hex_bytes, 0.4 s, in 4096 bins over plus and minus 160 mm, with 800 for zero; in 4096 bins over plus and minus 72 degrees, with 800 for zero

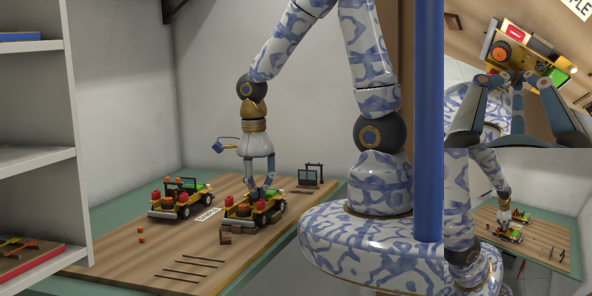R 64 376 1326, 0 100 -1, 48 1 88, 1, tips 0 -15 146, 6 2 147, -5 2 147. Base. Camera 471, -1 20 98, 100 6 0

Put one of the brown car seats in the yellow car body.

7FE8018387C78097E6EF3800800800800800800800800800800800800
